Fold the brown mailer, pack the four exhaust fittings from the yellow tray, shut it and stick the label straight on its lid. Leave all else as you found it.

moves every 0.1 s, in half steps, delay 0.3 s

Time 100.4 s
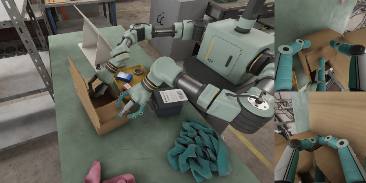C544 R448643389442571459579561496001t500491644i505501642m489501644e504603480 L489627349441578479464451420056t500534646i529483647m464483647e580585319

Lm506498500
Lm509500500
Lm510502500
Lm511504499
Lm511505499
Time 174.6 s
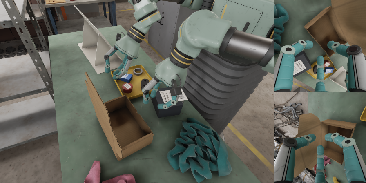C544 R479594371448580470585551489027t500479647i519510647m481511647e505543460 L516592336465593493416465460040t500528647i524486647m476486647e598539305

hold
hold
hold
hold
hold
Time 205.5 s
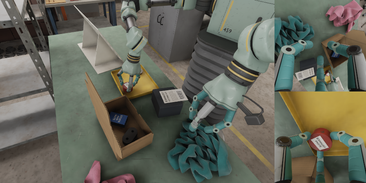C544 R491638402483598489591512459050t500468646i529518646m472517646e495559476 L544589311468593484428465440040t500528647i524486647m476486647e631534301

R424412455498506501500e496454455
R424418437498506501500
R448432412499506503500m519489493
R477452391499506503500
R508474376499506503500
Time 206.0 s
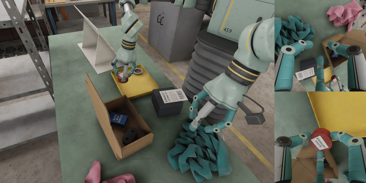C544 R484620399482598489590511458050t500468646i529518646m472517646e494550475 L544589311468593484428465440040t500528647i524486647m476486647e631534301

R527488370497506504500
R538498370497506504500
R543502371496506502500
R543504371
R544506373498506501500
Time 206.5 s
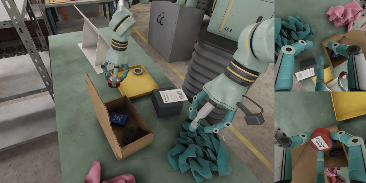C544 R478611378481598489588512454050t500468646i529518646m472517646e495545454 L544589311468593484428465440040t500528647i524486647m476486647e631534301

R544506373
R543504380497506504500
R532502415
R518500455
hold
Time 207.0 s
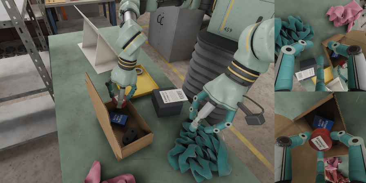C544 R487613351480597489586512450050t500468646i529518646m472517646e502547428 L544589310468593484428465440040t500528647i524486647m476486647e631534301

R501496502
hold
hold
hold
R488530493
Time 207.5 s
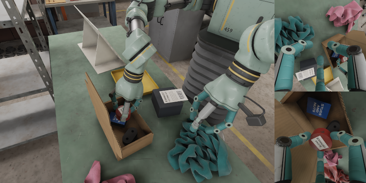C544 R490614339479597488585513449050t500468646i529518646m472517646e508548417 L544589310468593484428465440040t500528647i524486647m476486647e632534301

R472566485
R468594485
R474600488
R484590495
R490578498
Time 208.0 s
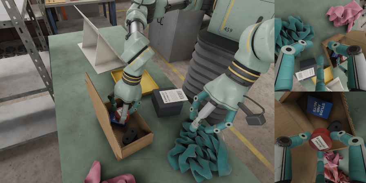C544 R488618338479597488585512449050t500468646i529518646m472517646e508551415 L545589310468593484428465440040t500528647i524486647m476486647e632534301

R496564500
R496552502i482487492m519490492
R498534501
Rt500512497i486490495m515492495
Rt500504499i495497499m505497499
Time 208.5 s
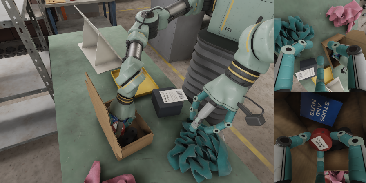C544 R484637336479597488585512449050t500468646i529518646m472517646e513564411 L544589310468593484428465440040t500528647i524486647m476486647e632534301

Rt500499500i500501500m499500500
Rt500498500i501502500m498501500
Rt500497500i502502500m497501500
Rt500496500i503502500m496502500
Rt500496500i503502500m496501500
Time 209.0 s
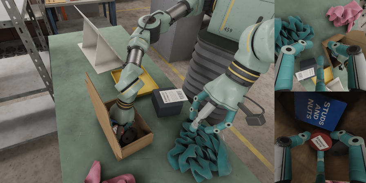C544 R484641336479597488585512449052t500467647i531518647m472518646e515567409 L544589310468593484428465440040t500528647i524486647m476486647e632534301

Rt500497500i502500500m497501500
hold
Rt500499500
hold
hold
hold
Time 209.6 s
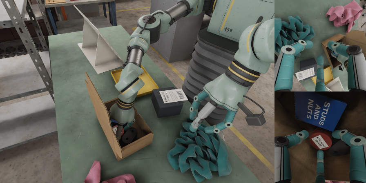C544 R484641336479597488585512449063t500461647i534520647m466520646e515567409 L544589310468593484428465440040t500528647i524486647m476486647e632534301

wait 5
R503496505
hold
hold
hold
R506464508
R512432510
R515404513
R520396513
R521396514
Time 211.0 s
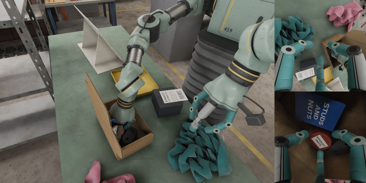C544 R484639336479597488585512449063t500461647i534520647m466520646e514566410 L544589310468593484428465440040t500528647i524486647m476486647e632534301

R521402521502498499500t500504500i496498500m503498500
R523434551504486498500t500512500i490494500m510494500
R524470589506474499500t500512500i490494500
R523500618509464500500t500513500i489494500m510494500
R525512631509460500500t500505500i493496500m507496500
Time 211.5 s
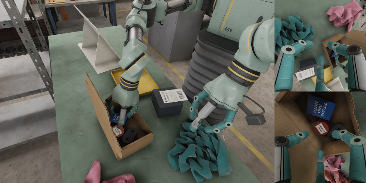C544 R488618340479597488586513450055t500465647i531518647m469518646e508551417 L545589310468593484428465440040t500528647i524486647m476486647e632534301

R525516632511458499500t500505498i494497498m506497498
R525516632511456499500t500504500i497498500m502499500
R526514630512456501500t500503499i497498499m503498499
R526514630512456501500t500507497i491495496m509495496e480488604 Le495504503
R526516630513456500500t500501500i499500500m500499500
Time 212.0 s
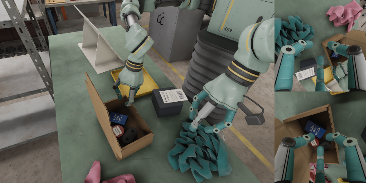C544 R492619362481597488595515473030t500477646i520511646m480512646e499549436 L544589311468593484428465440040t500528647i524486647m476486647e632534301

R526516630513456498500t500505499i494497498m505497498
R526514630513456498500t500498503i503502503m498501503
R526514630512456501500t500502499i497498499m503498499
R526516630512456501500t500497501i503502502m498501502
R528516629512458501500
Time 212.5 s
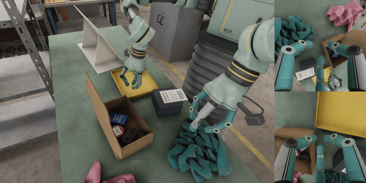C544 R498623391484598491598517509018t500483645i514508645m485509644e494547463 L544589311468593484428465440040t500528647i524486647m476486647e631534301

R526514630512458501500
R528514629512458501500
R525514628511458499500i501500500e530502610
R526514621511460499500e534502604
R520510586507472501500
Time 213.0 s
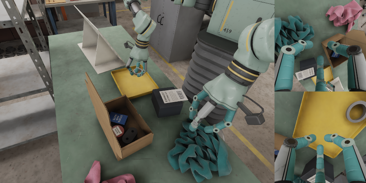C544 R503627418485599494591516539023t500480646i517510647m483510646e497547487 L544589311468593484428465440040t500528647i524486647m476486647e631534301

R514504547
hold
hold
R502498499
hold
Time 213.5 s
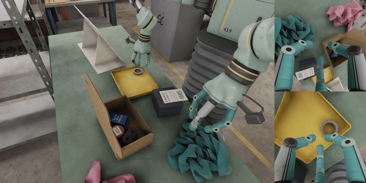C544 R506629434486599495582514556023t500480646i517510646m483510646e501547501 L544589311468593484428465440040t500528647i524486647m476486647e631534301

hold
hold
hold
hold
R502534499
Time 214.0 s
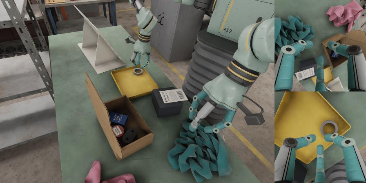C544 R506629434486599496582514556023t500480646i517510646m483510646e502547502 L544589311468593484428465440040t500528647i524486647m476486647e631534301

R503568501
R503588501
R504578503
R503548501
R504522503
hold
